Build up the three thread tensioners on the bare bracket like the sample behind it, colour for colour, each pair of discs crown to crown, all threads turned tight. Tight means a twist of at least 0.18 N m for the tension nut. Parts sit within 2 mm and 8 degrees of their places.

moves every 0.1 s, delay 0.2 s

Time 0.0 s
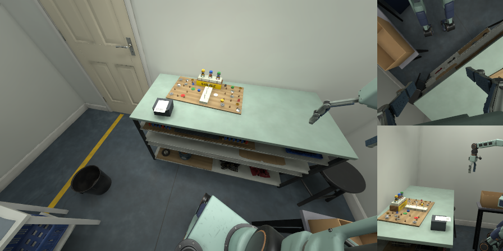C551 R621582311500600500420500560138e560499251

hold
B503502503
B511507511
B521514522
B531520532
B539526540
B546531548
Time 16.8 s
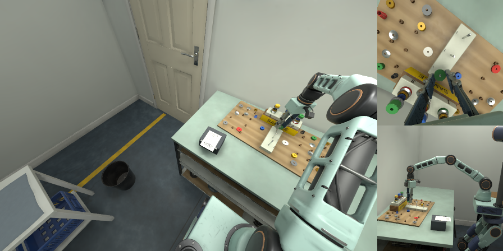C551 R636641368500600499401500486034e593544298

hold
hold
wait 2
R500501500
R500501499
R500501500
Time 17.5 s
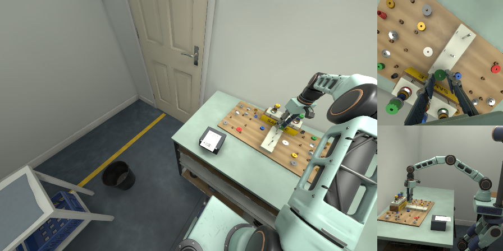C551 R636641367500600499401500486034e592544297

hold
hold
hold
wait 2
R500502500
R500505500
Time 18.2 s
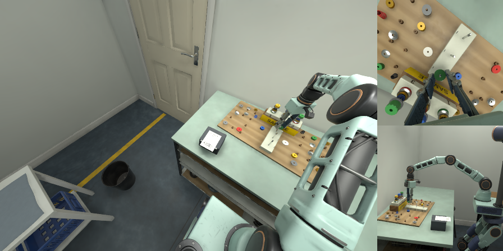C551 R636641367500600499401500486034e592544297

R500507500
R500506500
R500505500
R500505500
R500506500
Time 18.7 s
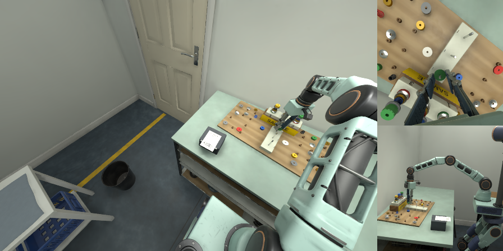C551 R636644367500600499401500486034e593545298

R500506500
R500506500
R500505500
R500505500
R500506500
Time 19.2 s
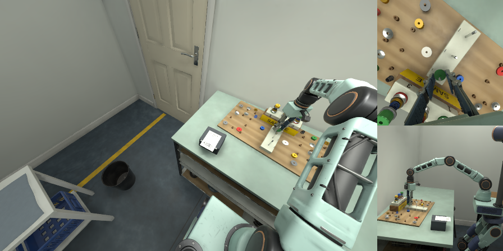C551 R636647367500600499401500486034e593546298

R500506500
R500506500
R500505500
R500504500
hold
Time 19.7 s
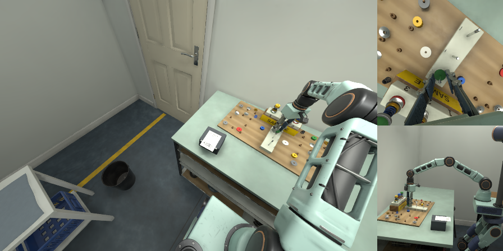C551 R636650367500600499401500486034e593548299

hold
R500500500500500500510
hold
R500501500
hold
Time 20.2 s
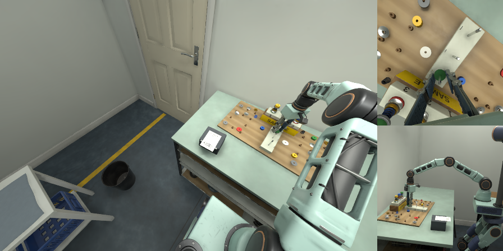C551 R636650367500600499401500486037e593548299

hold
hold
R501491500
R502483497
R507481485500498500500
R513486472500495500500
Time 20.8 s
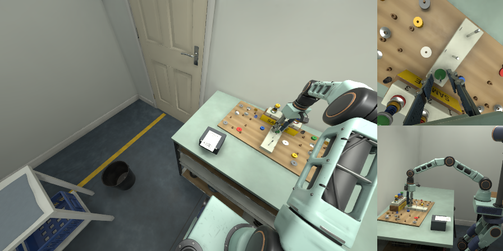C551 R636648367500600499401500486044e593547298

R518496466501494500500
R517508466501495500500
R512516476500496501500
R506517487
R502513495
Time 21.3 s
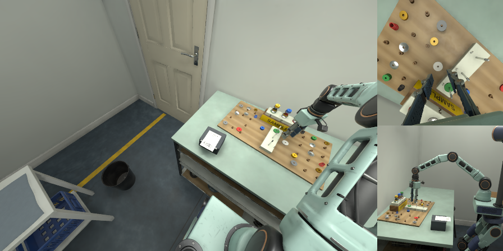C551 R643646352500600500403500478044e596538289

R500506499
R500502500500500499500
hold
hold
hold
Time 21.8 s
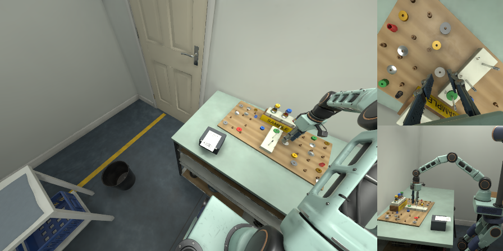C551 R644651350500600500403500476044e599539288

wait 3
R500507500499500500500
R500513499
R500514499499500500500
R500509500
R500506501
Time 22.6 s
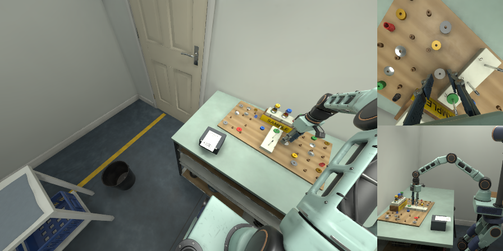C551 R644654349500600499403500477044e599541289

hold
R500501500
R500500500500500500483
hold
hold
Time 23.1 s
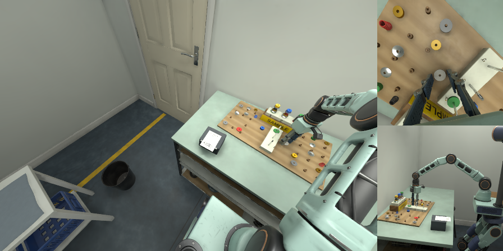C551 R644656350500600499403500477044e599543290

hold
hold
hold
R499491500
R498481500500500500504
R494471502
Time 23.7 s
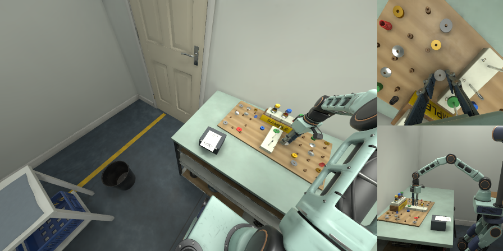C551 R644656350500600499403500477034e599543290

R488465503
R481464505
R475468507500500501500
R470476509
R467483509501500500500
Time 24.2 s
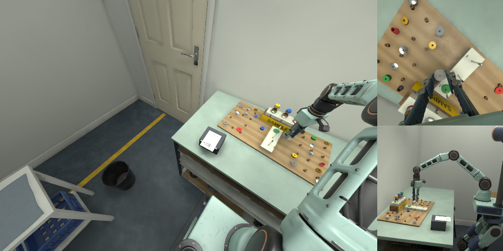C551 R639641351500600499403500477034e594533287

R474496507501500500500
R484507504
R494509502
R498505501
hold
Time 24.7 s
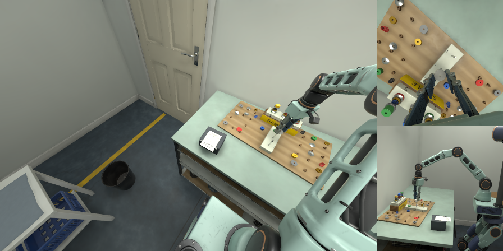C551 R625635355500600500403500477034e586527287

hold
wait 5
R500501500
R500503499499500500500
R500504499498500500500
R500505500
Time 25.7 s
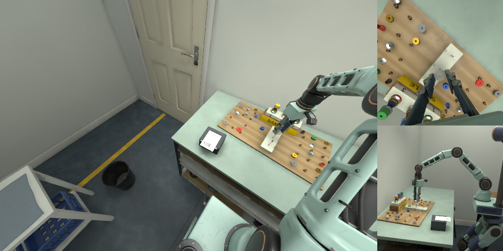C551 R625636355500600500403500477034e587527287

R500506500
R500506500
R500506500
R500506500
R500505499
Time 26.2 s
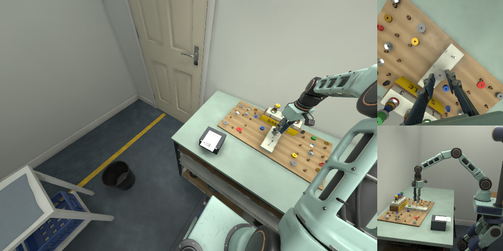C551 R625639355500600498403499477034e587529288

R500505499
R500506500
R500506500
R500506500
R500506500
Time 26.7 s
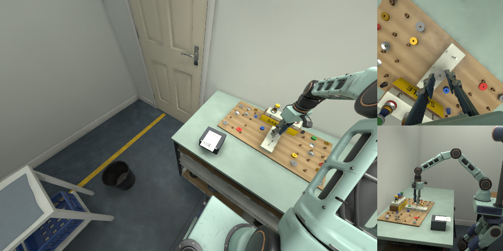C551 R625642355500600499403500477034e588530289

R500506500
R500505500
R500505500
R500505500
R500505500
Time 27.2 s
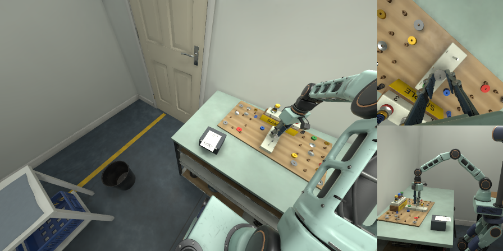C551 R625645355500600498403499477034e588531290

R500506500
R500506500
R500506500
R500505500
R500505500
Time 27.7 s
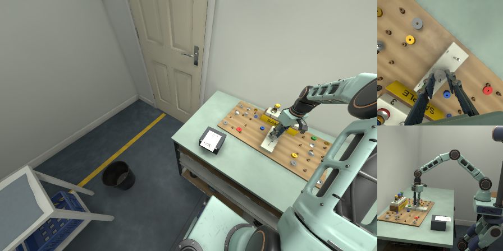C551 R625648355500600498403499477034e589533291

hold
R500501500
hold
hold
R500500500500500500510
hold
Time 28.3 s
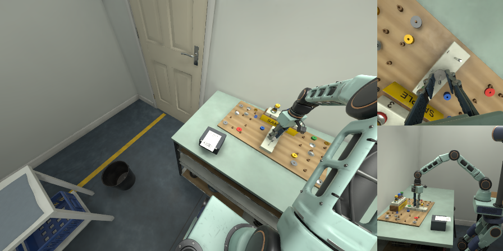C551 R625650355500600498403500477034e589534292

hold
hold
hold
hold
R501490500
R500478500
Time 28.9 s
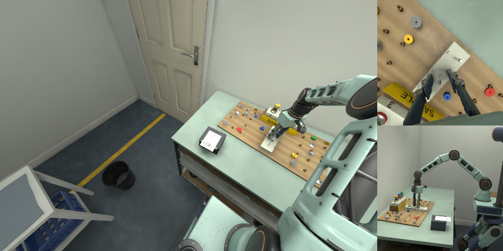C551 R625650355500600498403500477044e589534292

R494467503
R486464506500499500500
R473474512500498500500
R462490517500497500500
R457503520500497501500
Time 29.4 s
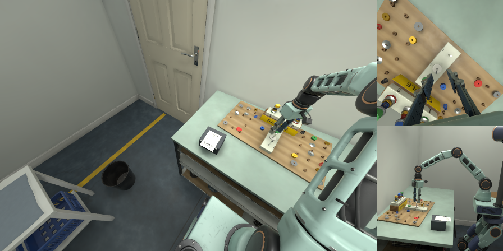C551 R621636357500600499403500476044e585528288

R457510519500497501500
R458514518500498500500
R459517519501498500500
R460519519501497500500
R463521517500497500500
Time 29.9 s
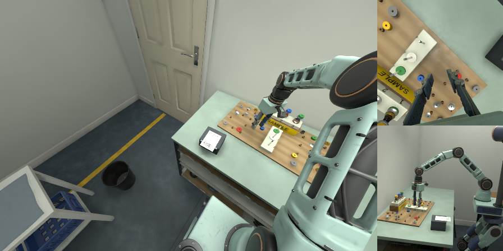C551 R597639367500600499404500471044e576527293

R471519513
R480516509501499500500
R491510504
R497506500
hold
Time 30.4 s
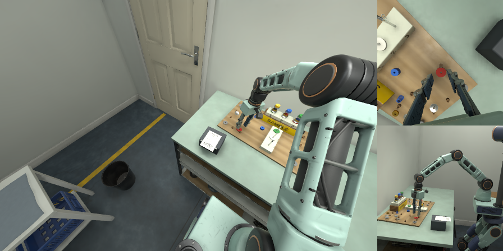C551 R581649374500600500406500467044e570532301

R501501500
hold
hold
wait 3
R500507501499500500500
R500513501498500500500
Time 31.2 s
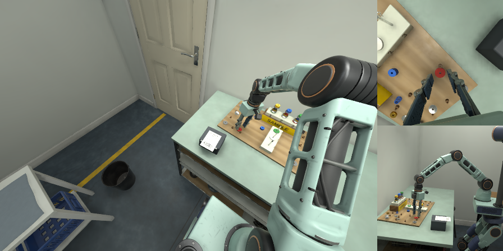C551 R581650374500600500406500467044e570533302

R500514501
R500510500
R500506500
R499503500
hold
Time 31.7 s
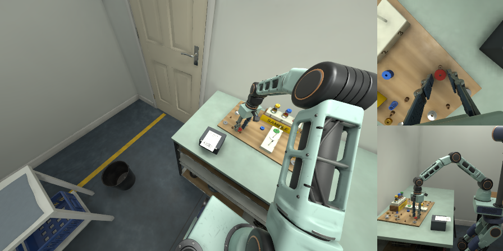C551 R581656374500600498406500467044e570536304

R500500500
R500500500500500500483
hold
hold
hold
hold
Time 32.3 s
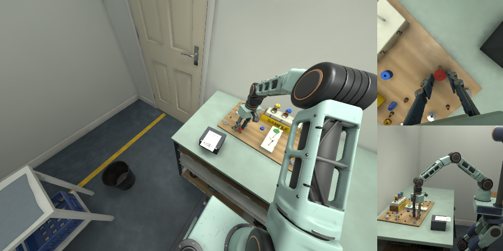C551 R581656374500600499406500467036e570537305

hold
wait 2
R502491498
R505480495
R516474485
R525474476
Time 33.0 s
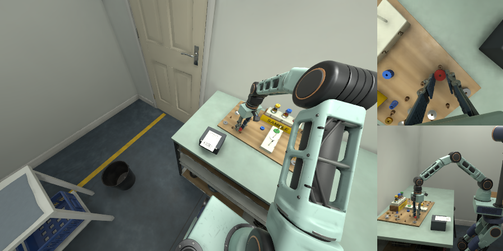C551 R582654374500600499406500467032e570536304

R530477470500500501500
R532479468
R532483468500500500500
R533484468
R532486468500500500500
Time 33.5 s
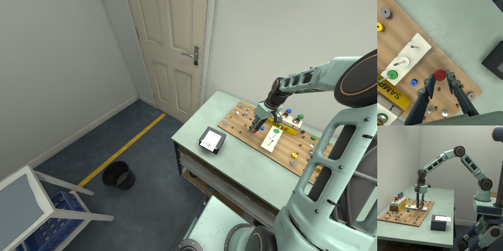C551 R596641359500600499406500467032e575524292

R532489468
R526494474
R518499482
R509502491
R503503498
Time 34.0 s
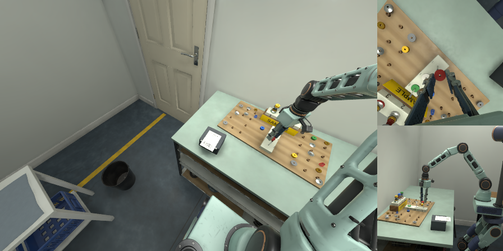C551 R613635343500600500406500467032e580517279

hold
hold
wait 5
R500501500
R500503500499500500500
R500504500
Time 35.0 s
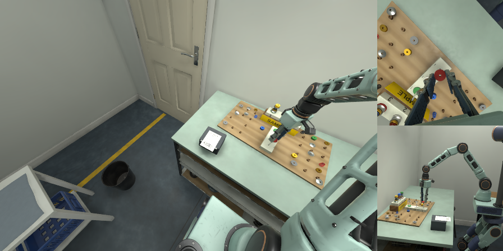C551 R614636342500600499406500467032e581517279

R500505500
R499506499
R499506499
R500505500
R501505501
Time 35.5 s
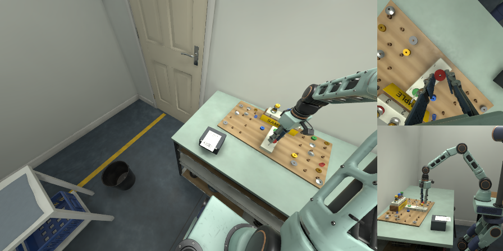C551 R614639342500600499406499467032e582518280

R500506501
R500506500
R500506499
R500505500
R500505500
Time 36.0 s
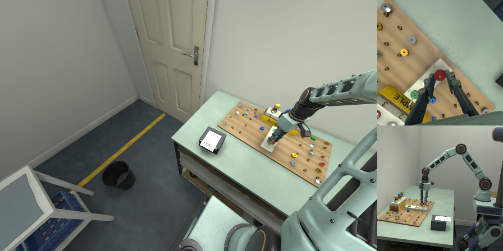C551 R614642342500600499406499467032e582520281

R500506500
R500506500
R500505500
R500505500
R500506500
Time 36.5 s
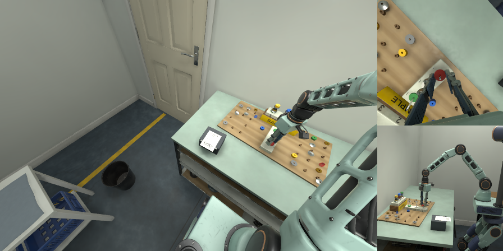C551 R614645342500600499406499467032e583521282

R500506500
R500506500
R500506500
R500505500
R500505500
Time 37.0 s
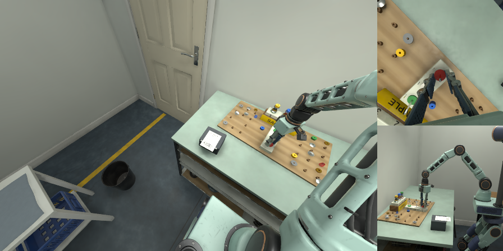C551 R614648342500600499406499467032e584522283

R500505500
R500504500
hold
hold
R499501500500500500512
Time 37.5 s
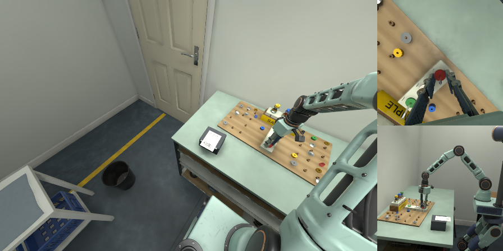C551 R614650342500600499406499467032e585523284

hold
R500500500
hold
hold
hold
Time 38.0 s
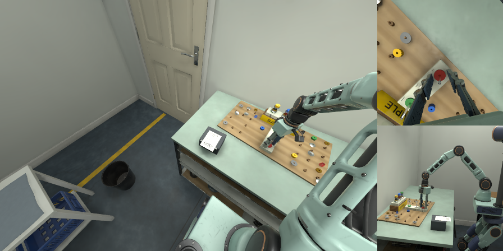C551 R614651342500600499406500467044e584523284

R504493496500501500500
R511486489501503500500
R522486477502505500500
R531492467503508500500
R536496463503509501500
R537498461503509501500
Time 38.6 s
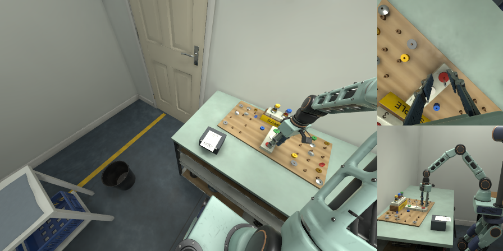C551 R619646337500600500404500471044e585520279

R536501462503509500500
R536502463503509500500
R536503462503509500500
R536505462503509500500
R536506462503509500500
